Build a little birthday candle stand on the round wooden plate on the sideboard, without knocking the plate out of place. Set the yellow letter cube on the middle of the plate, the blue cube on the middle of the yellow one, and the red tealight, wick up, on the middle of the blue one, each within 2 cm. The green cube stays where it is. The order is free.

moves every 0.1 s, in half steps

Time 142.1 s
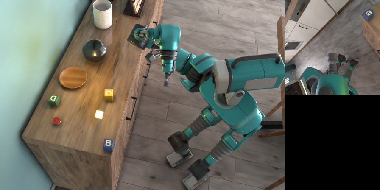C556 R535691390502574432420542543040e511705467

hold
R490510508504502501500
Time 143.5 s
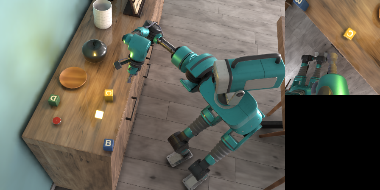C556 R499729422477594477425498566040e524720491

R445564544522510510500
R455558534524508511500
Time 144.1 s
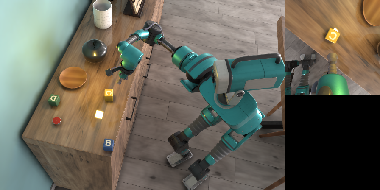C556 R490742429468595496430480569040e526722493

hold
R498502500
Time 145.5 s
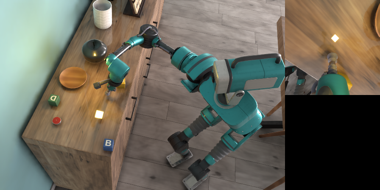C556 R477760425468595496429479567000e522725489

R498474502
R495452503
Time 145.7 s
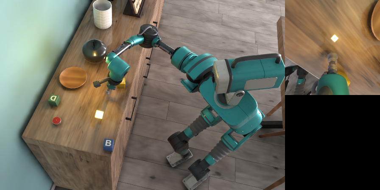C556 R476756425468595496429479567000e522724489

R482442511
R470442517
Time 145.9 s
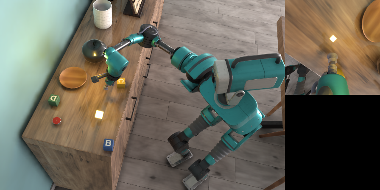C556 R474749427468595496429479567000e522723489

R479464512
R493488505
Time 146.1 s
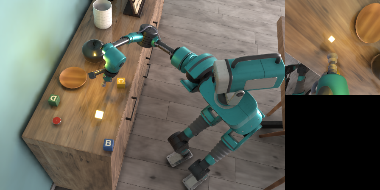C556 R472746428468595496429479567000e521723488

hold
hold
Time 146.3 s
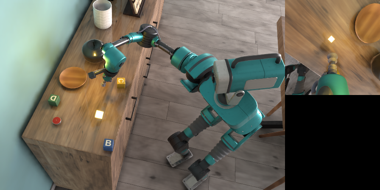C556 R472746428468595496429479567000e521723488

R524500515500504500540
R549498530500506500500
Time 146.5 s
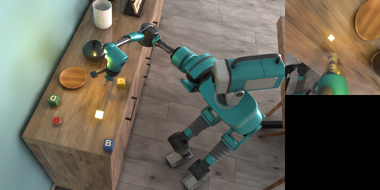C556 R474746429468595496430479568000e522722489

R569496542500508500500
R578496548500512500500
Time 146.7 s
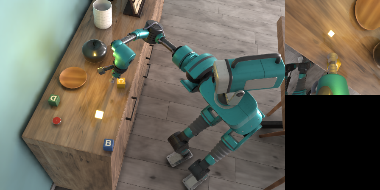C556 R484746435467594497433479571040e527722495

R578498548498514498500
R569498544500514498500
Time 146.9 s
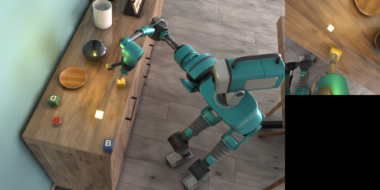C556 R492745440467595499437479575040e534722500

R551500532500516498500
R535500521500516498500
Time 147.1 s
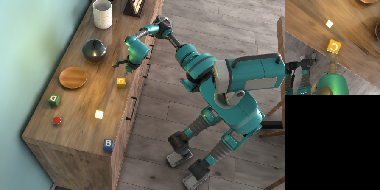C556 R496745442467595500440479577040e539721503

R517500509500510498500
R506500503
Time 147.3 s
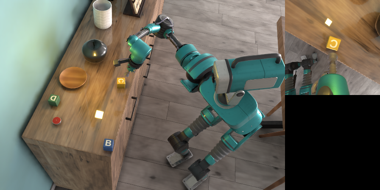C556 R498745443468595502443479580040e541721504

hold
hold
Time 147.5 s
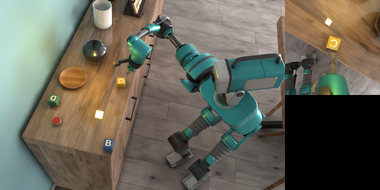C556 R499745444468595502443479580040e541721504

R490524500500500500460
R482548501
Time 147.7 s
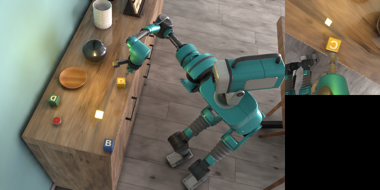C556 R497749444468595502443479580040e541721505

R482548501
R484538501
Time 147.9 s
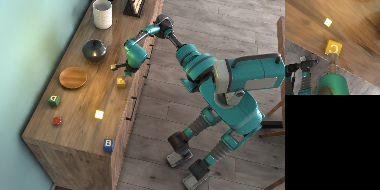C556 R495754444468595502443479580000e541721505

R484528501
R481522503
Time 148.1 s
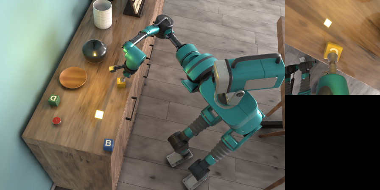C556 R493757444468595502443479580000e541721505

R482518501
R484516501
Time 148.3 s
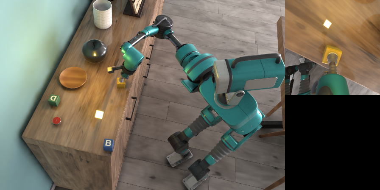C556 R491759444468595502443480580000e540721504

hold
R496500501
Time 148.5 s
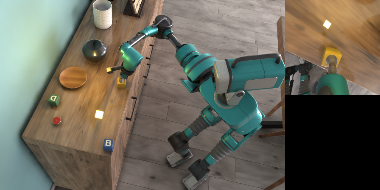C556 R491759444469595502443480580000e540721504

R496478499
R494454499
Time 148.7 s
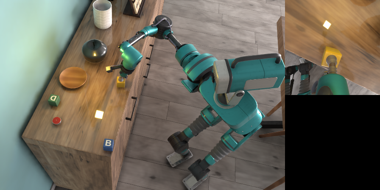C556 R490757444469595502443480580000e539721504

R480440500
R467442502
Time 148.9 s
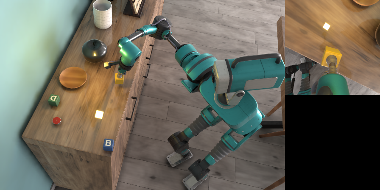C556 R487749444469595502443480580000e538721503

R475464501
hold
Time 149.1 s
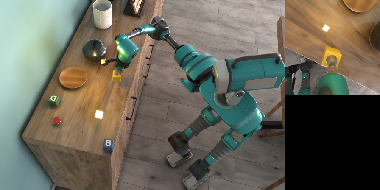C556 R485746444469595502443480580000e535721501

hold
R500500500
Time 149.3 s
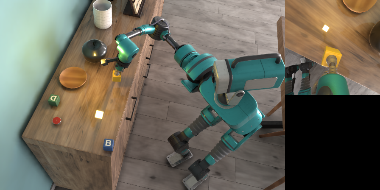C556 R485746444469595502443480580000e535721501

R494500501
R467498502
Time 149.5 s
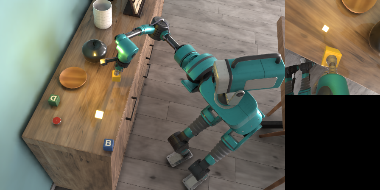C556 R484746445469595502443480580000e535721501

R436496504500500500500
R411494505500500498500
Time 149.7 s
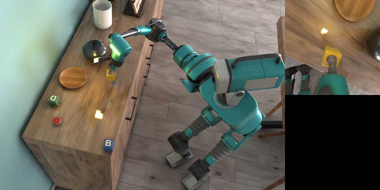C556 R478746445469595502443480580000e532722498

R397492507
R391492506500502500500
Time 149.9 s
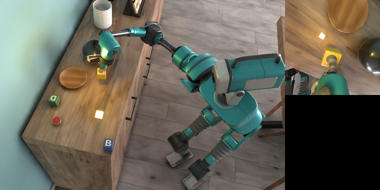C556 R464745446471596502443481580000e526723493

R391492506e448492443
R391494506502500502500e449484435
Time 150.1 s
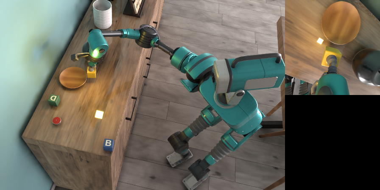C556 R455744447472596502443482580000e520722487

R391498506502500502500e451484427
R401510506502500500500
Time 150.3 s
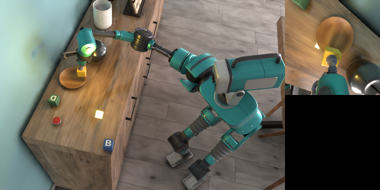C556 R443744448473596502443482580000e514721479

R418518505502500500500
R449530502
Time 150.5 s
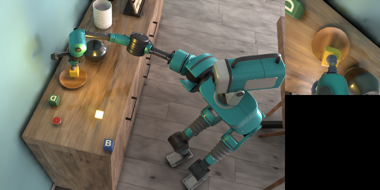C556 R432747448474597502443483580000e510719470

R477540502502500502500
R493544503
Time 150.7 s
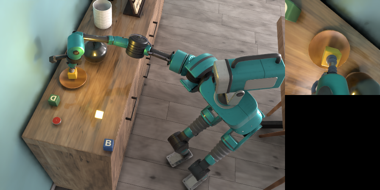C556 R431751448474596503443482580000e509721468

R498542502500500500500
R500532500
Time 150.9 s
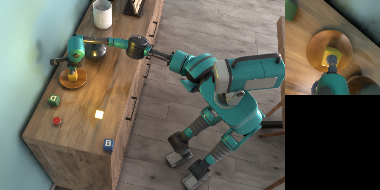C556 R431756449474597503443482580000e509723468

R500522500
R500510500
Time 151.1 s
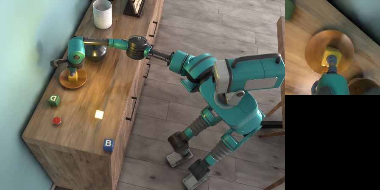C556 R431758449474596503443482580000e509724468

hold
hold
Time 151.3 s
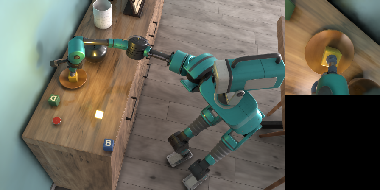C556 R431758449474596503443482580000e509724468

R500502500500500500530
hold
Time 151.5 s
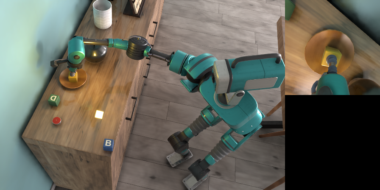C556 R431758449474597503443483580000e509724468

hold
hold
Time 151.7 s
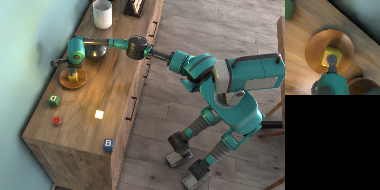C556 R431758449474597503443482580040e509724468

hold
R498502500
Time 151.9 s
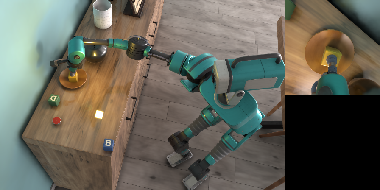C556 R431758449474597503443482580040e509724468

R503494494498502500500
R515476487494504499500
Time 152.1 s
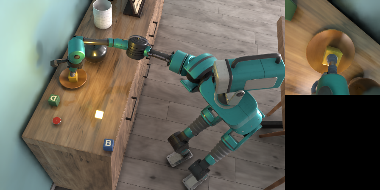C556 R432757448474597502444484581040e509724468

R530464471492506500500
R547462448492508500500
